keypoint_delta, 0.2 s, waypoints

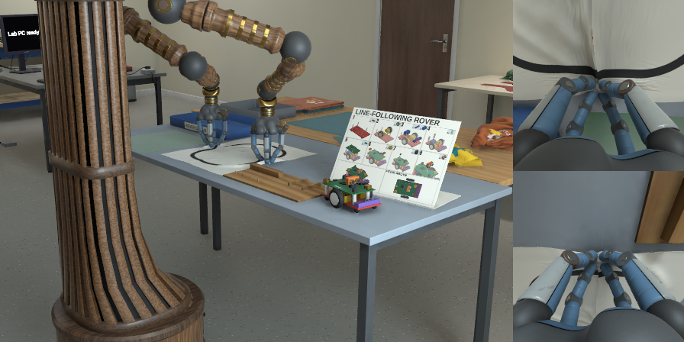R 40 667 2582, 0 100 0, -100 0 9, 15, tips 0 -16 181, 15 0 181, 0 19 180, -19 0 180. L -205 667 2872, 0 100 0, -9 0 -100, 12, tips 0 14 180, 20 -1 180, 0 -17 180, -13 -2 181. Base. Camera 1467, 0 27 96, 100 1 0

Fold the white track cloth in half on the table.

R500504501484500501513500499t500502498i498500498m500499499r507500499 L501503499500501512498501489t500499499i492501499m500507499r503501497 B500500500
